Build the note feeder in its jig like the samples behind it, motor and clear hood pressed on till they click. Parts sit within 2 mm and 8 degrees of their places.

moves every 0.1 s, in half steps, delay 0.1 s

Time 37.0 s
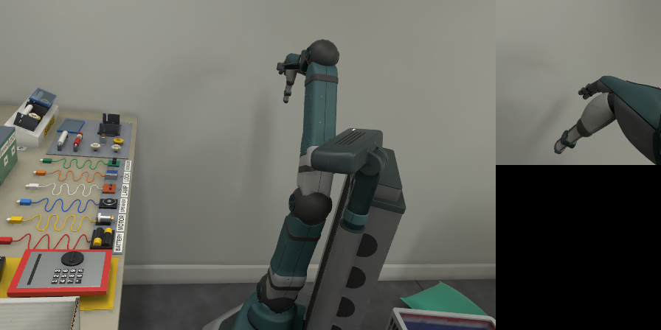C524 R539565547489588547491452587096t515488623i521606624m504606625e557615462

hold
Rm500498500
Ri498500500m500481499
Ri496500500m500456485
Ri495500500m501446462
Rm502461457
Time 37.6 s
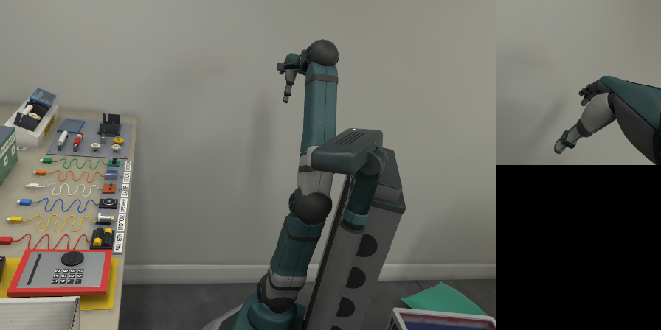C524 R539565548489588547491452587085t515488623i518605624m504571616e557615462

Ri498500500m502484470
Rm501496488
Rm500499494
Rm500500495
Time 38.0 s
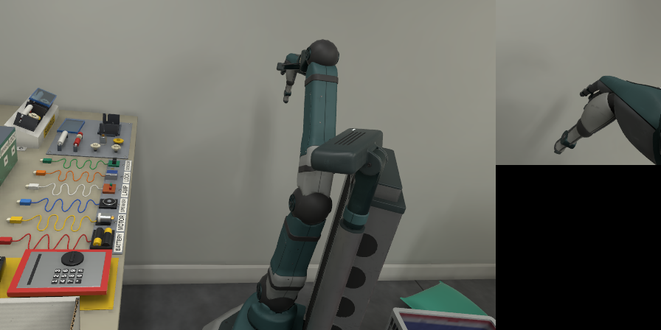C524 R539565548489588547491452587072t515488623i516605624m506544579e557615462

R500496500m500500497
R500484500e500484500
R500470500e500468496
R500456500e500458502
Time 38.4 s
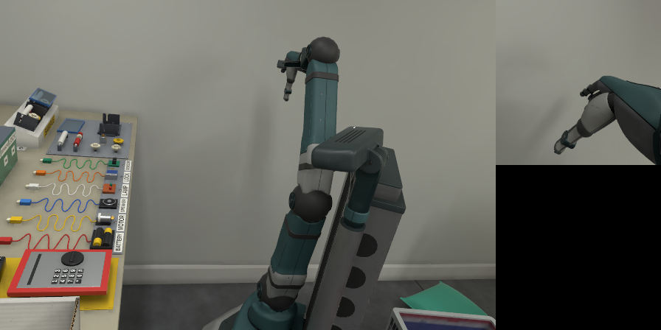C524 R539563547489588547491452587072t515488623i515606624m506544575e557613462

R500446500e496454518
R500448502e498454516
R500458502e500458500
R500460500e500458498
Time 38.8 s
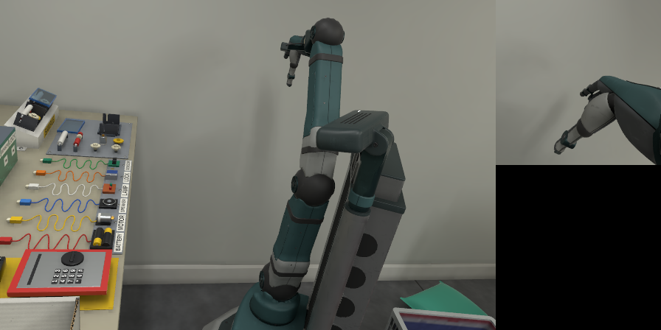C524 R539552548489588547491452587072t515488623i515606624m506544575e557604465

R500460500e500460496
R500458500e500458498
R500456500e500458500
R500460500e500458496
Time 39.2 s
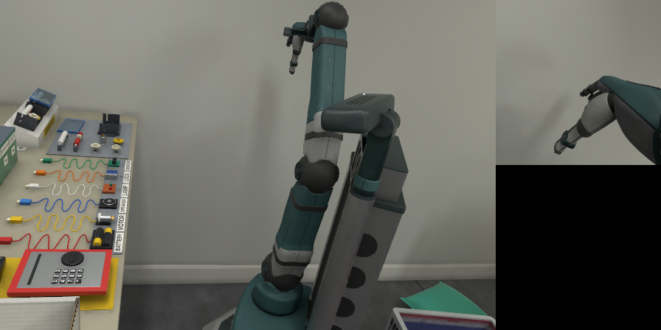C524 R539543547489588547491452587072t515488623i515606624m506544575e557595464

R500470500e504462480
R500484500e504476480
Re502492492
R500500500
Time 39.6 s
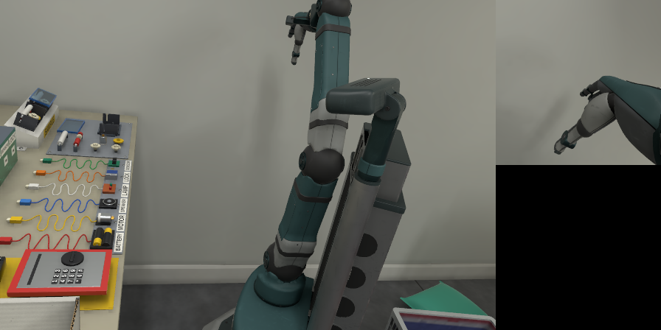C524 R539538548489588547491452587072t515488623i515606624m506544575e557587461

hold
hold
R474516524494492498500t500502501i500498501
R447534547488482496500t500512501i500489501
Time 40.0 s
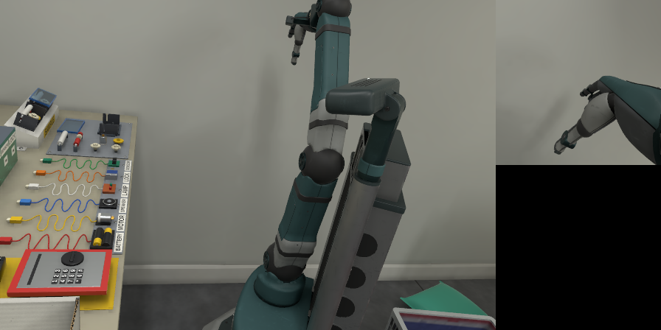C524 R539538548489588547491452587072t515488623i515606624m506544575e557587462

R423548559484476494500t500512501i500488501
R407554552484472494500t500512501i500487500
R387562546484468494500t500507499i500488500
R373566534484466492500t500506499i500487500
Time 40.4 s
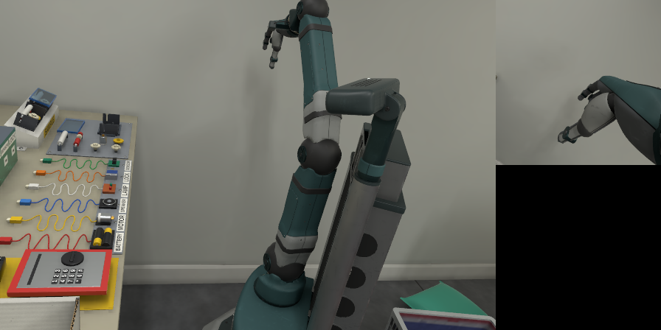C524 R524548558486593535474462589052t515501626i516592625m506544575e557586470

R362560509486462492500t500509499i500487500
R358552479490460492500t500510500i500488500
R363538441494456494500t500511500i500490500
R366528413498454496500t500511500i500495500
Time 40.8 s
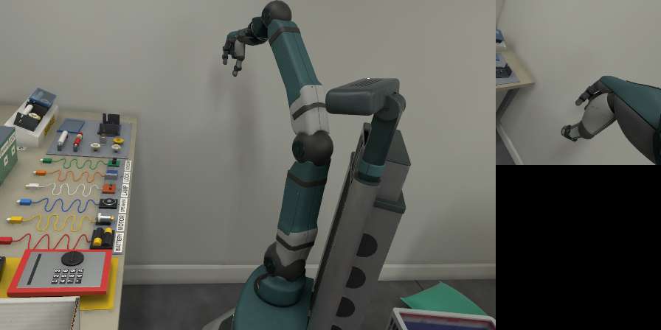C524 R493562559485597520445475580031t515512624i516574625m506544575e554585479

R372522390498452498500t500509500i500497500
R376522374498450498500t500501499i500496499
R383522356498448498500t501512497i502483496m500500497
R393522340500448500500t500505499i500496499m500500499
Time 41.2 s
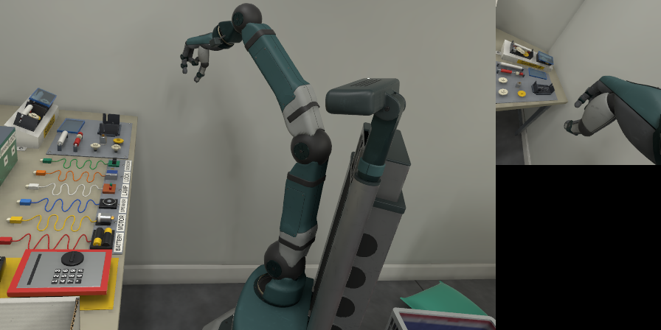C524 R468567537483597514420478556020t515521624i516568625m506544574e553585479

R407524326500446500500t501516497i501488497m500500498
R422524313500444498500t499497501i498510502m500500502
R440526301500444498500
R458526293498444498500i499510502
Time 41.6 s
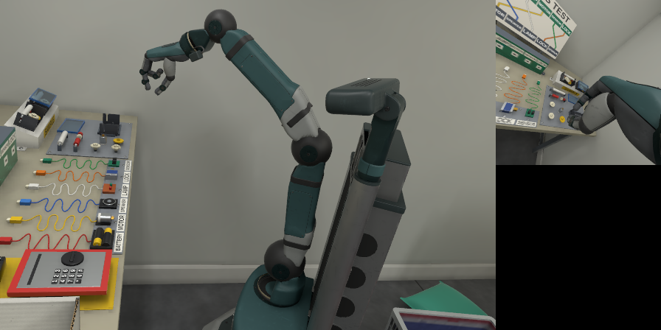C524 R451572506481598509405479525004t516532622i516559623m506544573e554585479

R480526288500444498500t500497501
R498528288500444498500
R522526288500444498500
R542528289500444496500
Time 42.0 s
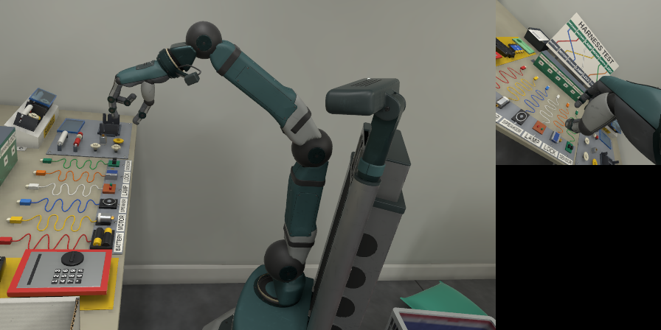C524 R446579459481598502404482480017t515524624i516569625m506544575e554585478

R558534293500444496500
R570540299502446494500
R586544308502448494500
R599548318504448494500
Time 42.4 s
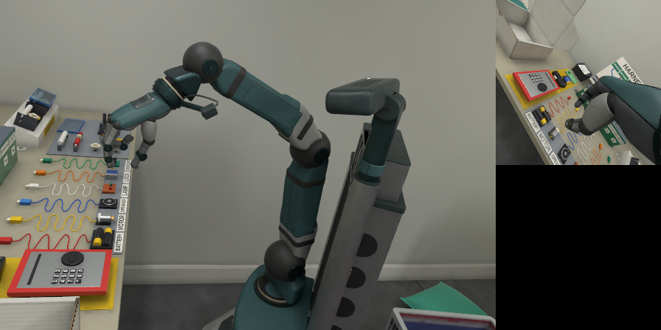C524 R457587419485599498419487443017t515524624i516569625m506544575e552585477

R613546334504450494500
R623546348504454494500
R631542365504456496500
R636544381504456496500
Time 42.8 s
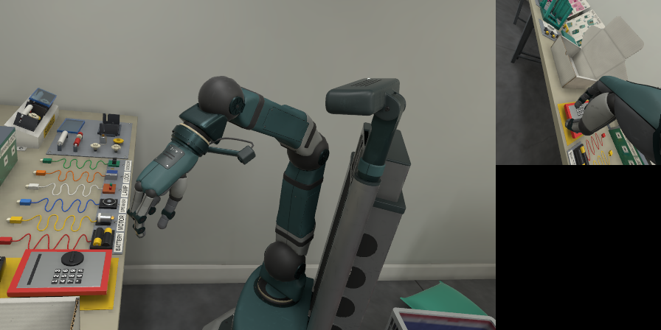C524 R480597386489599498443492418017t515524624i516569625m506544575e551585474

R636540399504460496500
R634536413504464496500
R629532430504466498500
R621530442504470498500
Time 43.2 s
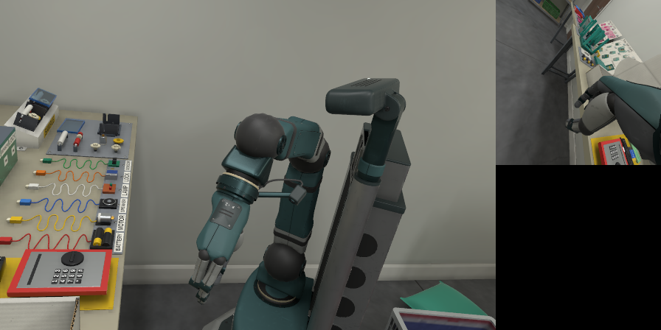C524 R506605367491600500468497405017t515524624i516569625m506544575e551586471

R609526456504474498500
R593522466502478498500
R560512481500486498500
hold
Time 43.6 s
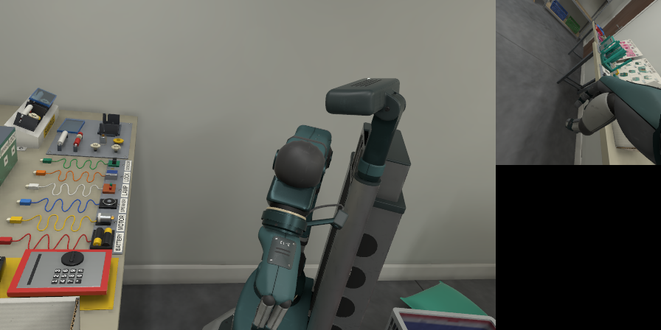C524 R524610359491600501485500401017t515524624i516569625m506544575e552586469

hold
hold
hold
R502500500500500500500
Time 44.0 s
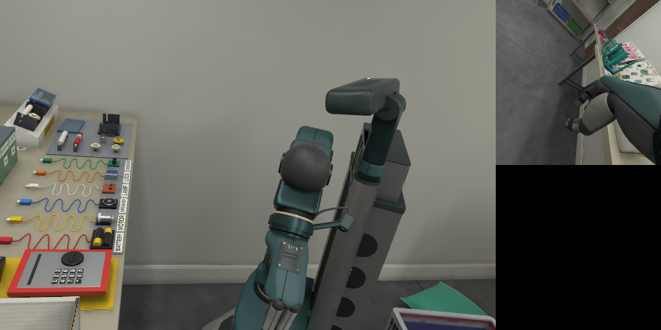C524 R527611358492600501487500401017t515524624i516569625m506544575e552586469

R502500500
hold
R502498500
hold
R500500500
hold
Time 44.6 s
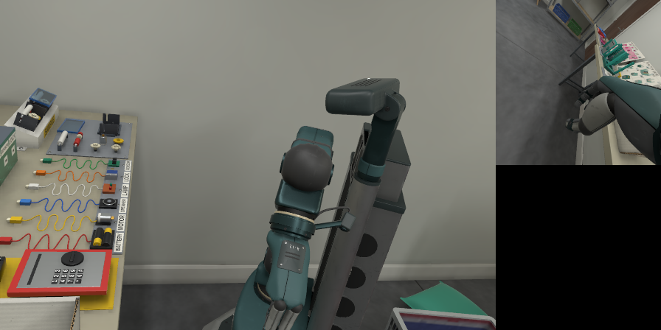C524 R527611358492600501487500401017t515524624i516569625m506544575e552586469

B500500498
B502500492
B503500483
B505500474
B507500466
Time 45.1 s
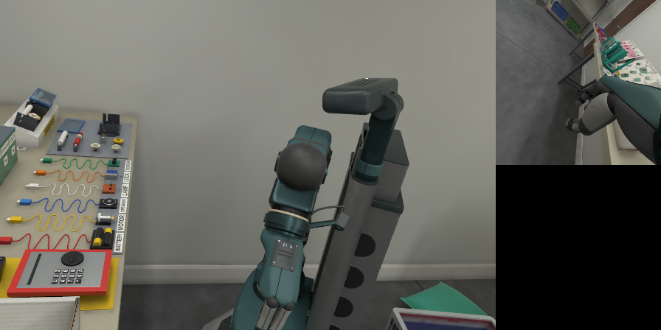C524 R524611359492600501484500401017t515524624i516569625m506544575e551586469

R498500502 B509500458
B510500450
B511499443
B512499436
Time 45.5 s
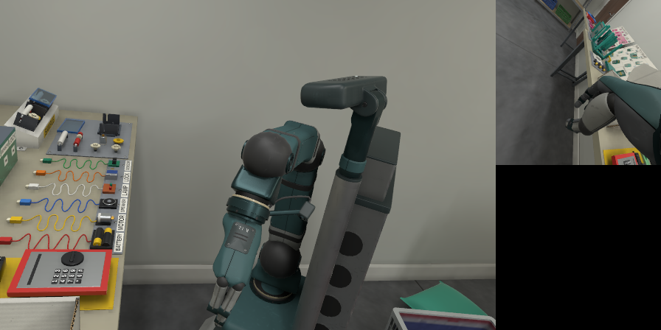C524 R507611367492600502473500404017t515524624i516569625m506544575e547586473

B513499432
R498500500 B514499428
B515499423
B516499420
